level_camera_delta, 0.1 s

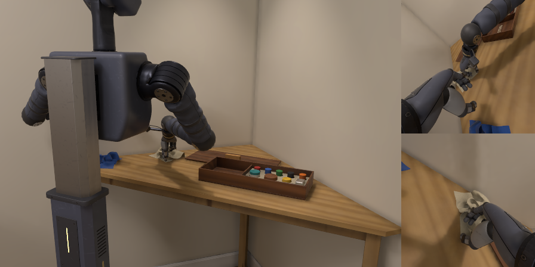R -169 529 1670, 0 100 0, -12 0 99, 28, tips 15 26 124, 24 69 126, 6 69 125, -10 40 66, -21 39 60. L -330 379 1602, 0 100 0, -93 0 -38, 34, tips 15 -22 124, 24 -72 125, 6 -72 125, -10 -40 66, -21 -39 60. Base. Camera 550, 0 24 97, 100 -1 0

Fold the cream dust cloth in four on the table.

R501502499500500500501t500500500i500500499m500500500r500500500l500500500 L500500500500500500501t500500500i500500500m500500500r500500500l500499499 B500500500
